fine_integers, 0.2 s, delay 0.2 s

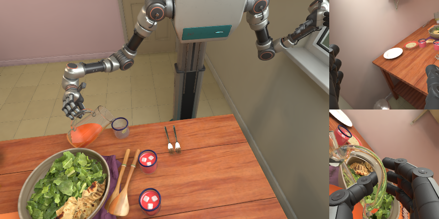R 467 -672 249, 96 28 -4, 19 -56 80, 7, tips 0 -16 144, 23 6 146, 0 9 146, -23 6 146. L 338 433 501, 80 -60 -7, -57 -72 -41, 126, tips 0 76 145, 23 -74 147, 0 -74 147, -23 -74 147. Base. Camera 1084 -361 890, -67 9 -73, 14 99 -1
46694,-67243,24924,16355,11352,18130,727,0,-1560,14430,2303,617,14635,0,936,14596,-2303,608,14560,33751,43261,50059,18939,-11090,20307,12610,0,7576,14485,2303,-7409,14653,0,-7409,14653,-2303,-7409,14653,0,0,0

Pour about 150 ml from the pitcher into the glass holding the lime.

45098,-66597,24553,15485,11320,16756,0,0,1085,13062,2303,65,14419,0,-508,13925,-2303,-1378,13463,33625,43428,50016,18925,-11076,20321,12610,0,7576,14485,2303,-7410,14652,0,-7410,14652,-2303,-7410,14652,2,2,1
